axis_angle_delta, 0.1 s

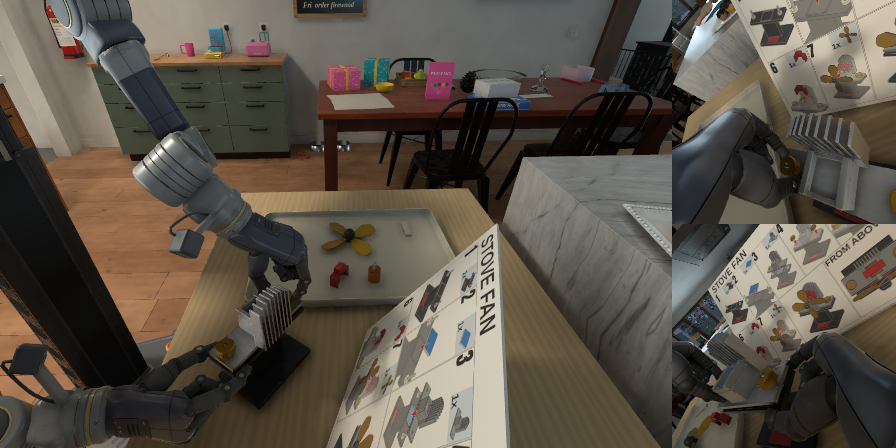R 539 -63 84, 15 97 -18, 99 -15 -1, 29, tips 14 18 124, 15 78 125, 6 45 63, -10 43 56, -22 41 51. L 558 53 114, -1 0 -100, -83 -55 1, 11, tips 16 -29 124, 15 -67 125, 7 -44 74, -10 -40 66, -21 -39 60. Base. Camera 801 -249 497, -37 74 -56, 90 44 -1

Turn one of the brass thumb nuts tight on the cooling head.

right position: 0.0 0.0 0.0; rotation: -0.95 -0.26 -0.15 0.1; gripper: 1.4; thumb: 0.3 3.4 -1.0; index: 0.5 -3.5 -1.0; middle: 0.0 0.0 0.0; ring: 0.0 0.0 0.0; little: 0.1 -0.1 0.0
left position: -0.1 0.1 0.0; rotation: 0.00 0.00 -1.00 26.0; gripper: 0.0; thumb: 0.2 -2.0 -0.7; index: 0.3 1.9 -0.6; middle: 0.0 0.0 -0.3; ring: 0.0 0.0 -0.3; little: 0.0 0.0 -0.3
base: 0.0 0.0 0.0
